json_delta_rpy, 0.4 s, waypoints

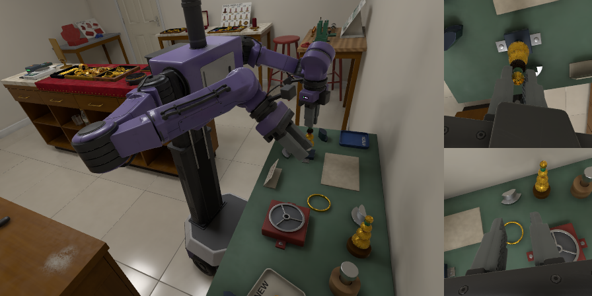R 516 -202 216, 72 7 -69, 10 -99 0, 30. L 456 48 146, 0 0 -100, -19 -98 0, 16. Base. Camera 662 -668 578, -53 61 -58, 81 58 -13

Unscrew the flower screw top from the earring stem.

{"right": {"position": {"x": 0.2, "y": -0.3, "z": -0.4}}, "left": {"position": {"x": 0.4, "y": 0.0, "z": -0.5}, "rotation": {"roll": -0.2, "pitch": 0.3, "yaw": -4.1}, "grip": 0.28}, "base": {"forward": 0.1, "left": 0.0, "turn_left": 0.0}}
